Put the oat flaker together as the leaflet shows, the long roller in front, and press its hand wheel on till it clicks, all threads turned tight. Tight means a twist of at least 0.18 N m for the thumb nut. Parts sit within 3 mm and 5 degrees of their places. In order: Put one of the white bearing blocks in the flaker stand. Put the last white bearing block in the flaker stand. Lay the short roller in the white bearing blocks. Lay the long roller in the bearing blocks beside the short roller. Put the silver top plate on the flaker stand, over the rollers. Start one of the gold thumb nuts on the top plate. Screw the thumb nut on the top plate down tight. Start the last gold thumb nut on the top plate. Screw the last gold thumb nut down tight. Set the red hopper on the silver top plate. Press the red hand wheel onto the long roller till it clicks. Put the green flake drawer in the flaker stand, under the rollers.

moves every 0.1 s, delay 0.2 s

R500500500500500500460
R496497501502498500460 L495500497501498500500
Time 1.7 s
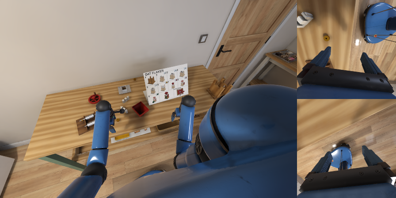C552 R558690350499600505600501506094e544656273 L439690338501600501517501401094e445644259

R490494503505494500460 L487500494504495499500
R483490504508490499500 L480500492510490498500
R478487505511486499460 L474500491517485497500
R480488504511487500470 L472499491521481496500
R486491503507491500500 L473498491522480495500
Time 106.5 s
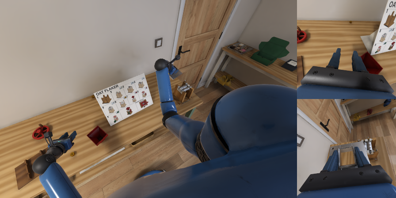C552 R549633426551557564564524427051e531637320 L380672316483557580598500521037e446657214

hold
hold
hold
hold
hold
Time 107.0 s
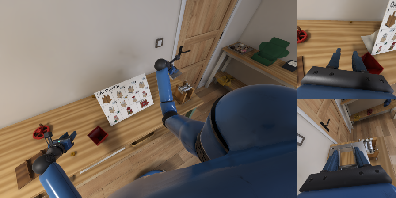C552 R549633426551557564564524427051e531637320 L381672315483557580598500520037e446657214

R503506501499501499500
R510515503498502498500
R520526505496504496500
R527535506494507495500
R530539506492509494500
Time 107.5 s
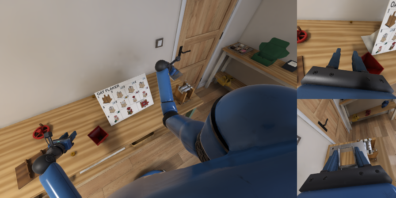C552 R552638428554557561563521425051e533637320 L381673316483557580598500520037e447657214

R528539506492508493500
R524534506493507494500
R520527505495506495500
R514518503497504497500
R508510501
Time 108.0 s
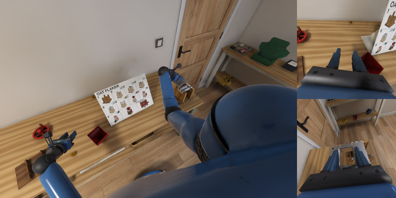C552 R567658431569558544552503415051e535633325 L381672315483557580598500520037e446657214

R503503500
R501500499500500500500
hold
hold
R499498500
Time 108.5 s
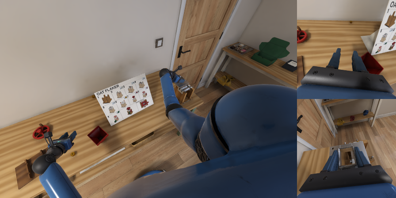C552 R570663432571557541550500414051e536631328 L381672315483557580598500520037e446657214

hold
hold
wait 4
R508500498
R517502496
R525505494500500499500
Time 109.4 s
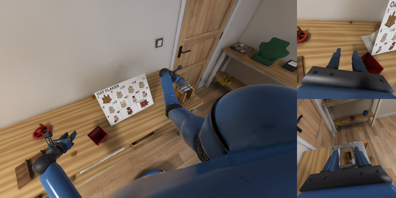C552 R570663432571557541550500414051e537631328 L381672315483557580598500520037e446657214

R530506493
R527506493
R519505495
R510507497
R503509499
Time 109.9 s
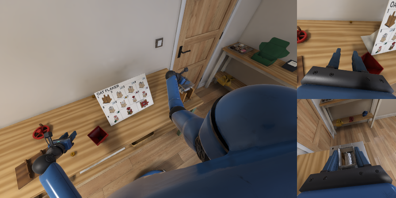C552 R583666430571557541550500414051e542633325 L381672315483557580598500520037e446657214

R500508499
R499505500
R499504499499500500500
R500503499
hold
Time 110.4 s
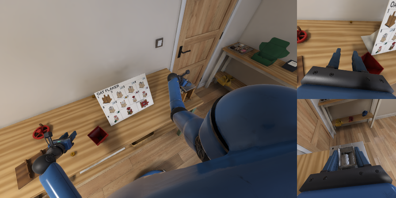C552 R586671429571557541550500414051e543634325 L381672315483557580598500520037e446657214

hold
hold
R500503499
R500507499
R500508500
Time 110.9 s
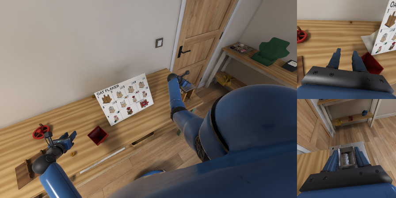C552 R586672429571557541550499414051e543633325 L381672315483557580598500520037e446657214

R500506500
R498504500
R497501500
hold
hold
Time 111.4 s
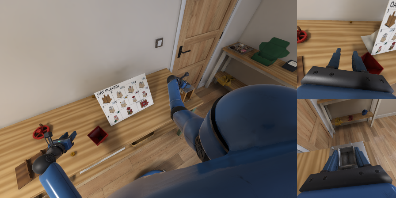C552 R585676429571557541550499413051e543633326 L381672315483557580598500520037e446657214

hold
R499500500500500500513 L500500500500500500511
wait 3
L499500500
hold
R497496498 L499503498498501501500
